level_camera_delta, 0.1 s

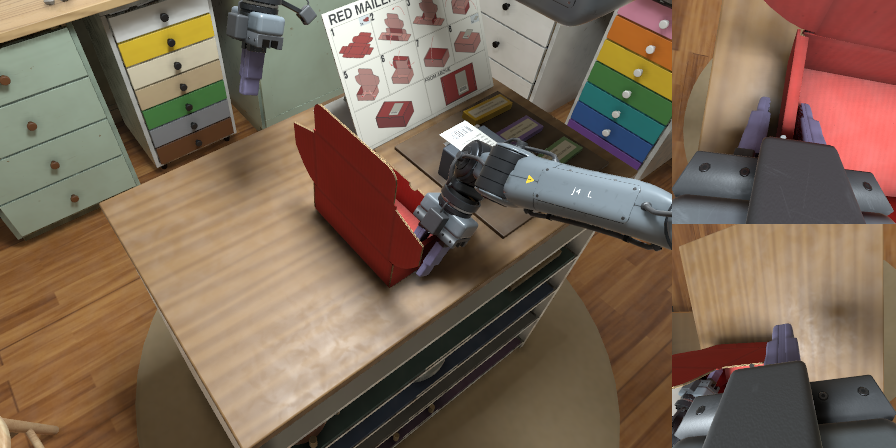R -149 535 738, -19 88 -45, -61 25 75, 0. L 147 761 532, -44 84 -32, -60 0 80, 32. Base. Camera 787, 0 78 63, 100 0 0

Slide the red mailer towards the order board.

R501501501500500500501 L500497504499500502500 B500500500
